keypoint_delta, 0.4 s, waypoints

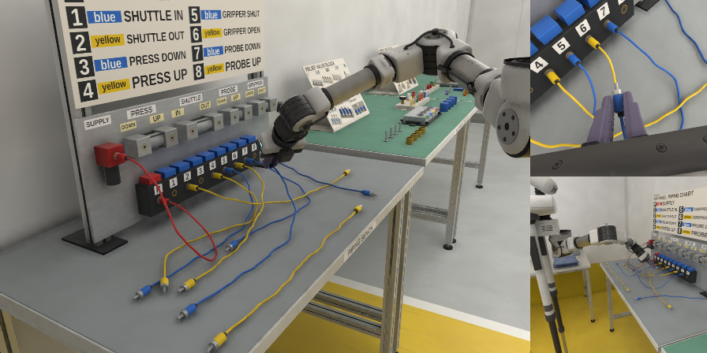R 5 366 1153, -28 71 65, 92 0 39, 14. Base. Camera 488, -1 33 94, 100 3 0

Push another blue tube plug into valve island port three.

R432527494451498446415499452 B500500500
